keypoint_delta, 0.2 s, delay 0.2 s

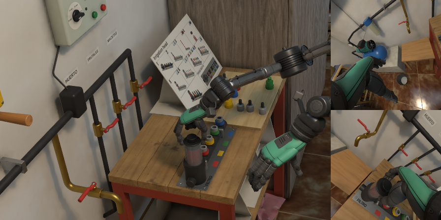R -28 1047 1430, -2 100 -2, -97 -1 24, 50, tips 14 14 124, 24 80 126, 6 79 125, -10 40 59, -21 40 53. L 178 895 1040, 0 100 0, 99 0 15, 96, tips 15 12 123, 21 -106 124, 4 -106 125, -13 -107 122, -28 -104 102. Base. Camera 1970, -6 54 84, 99 11 0

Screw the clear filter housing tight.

R499502496458499470544500535t504519497i499490499m500490498r500501498l500501499 L500500500 B500500500
